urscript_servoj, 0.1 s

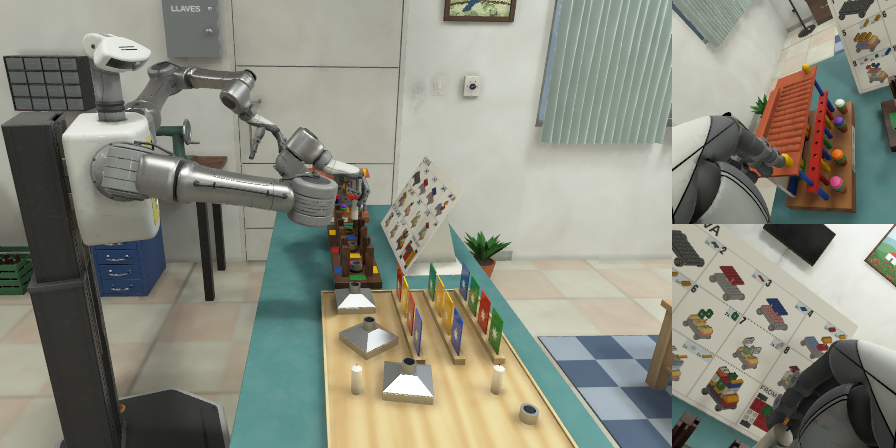R joints 74 34 -70 111 33 -107 102, 682 -49 193, 20 -7 -98, 91 -35 21, 11, tips 16 36 134, 26 65 135, 7 64 135, -11 47 60. L joints 92 96 -78 125 -104 73 -111, 512 333 265, 0 0 -100, -97 -26 0, 104, tips 9 10 133, 25 -112 135, 6 -113 135, -11 -113 131. Torso joints 695. Base. Camera 153 -1310 649, 33 87 -36, 94 -35 1
servoj([1.2924, 0.5951, -1.2179, 1.9338, 0.5678, -1.8597, 1.7864]) # right
rq_move(227) # right
set_thumb([0.016, 0.036, 0.134]) # right
set_index([0.026, 0.065, 0.135]) # right
set_middle([0.007, 0.064, 0.135]) # right
set_ring([-0.011, 0.047, 0.060]) # right
servoj([1.6117, 1.6701, -1.3588, 2.1808, -1.8153, 1.2794, -1.9415]) # left
rq_move(0) # left
set_thumb([0.009, 0.010, 0.133]) # left
set_index([0.025, -0.112, 0.135]) # left
set_middle([0.006, -0.113, 0.135]) # left
set_ring([-0.011, -0.113, 0.131]) # left
set_torso([0.695])
set_base([0.000, 0.000, 0.0000])

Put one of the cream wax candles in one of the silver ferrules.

servoj([1.2852, 0.5146, -1.2624, 1.8543, 0.5230, -1.8275, 1.8127]) # right
rq_move(255) # right
set_thumb([0.015, 0.055, 0.128]) # right
set_index([0.024, 0.056, 0.132]) # right
set_middle([0.006, 0.055, 0.131]) # right
set_ring([-0.011, 0.046, 0.061]) # right
servoj([1.6126, 1.6677, -1.3583, 2.1817, -1.8152, 1.2811, -1.9387]) # left
set_base([0.000, 0.000, -0.0001])
